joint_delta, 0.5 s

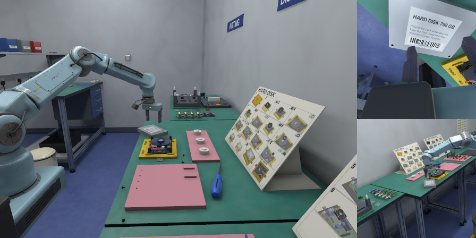R joints 15 60 -42 69 18 77 -55, 585 -372 897, 0 0 -100, -44 -90 0, 62. Torso joints 506. Base. Camera -508 -496 1219, 96 -3 -29, -3 -100 0

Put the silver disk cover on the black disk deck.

R499553366490595578907500
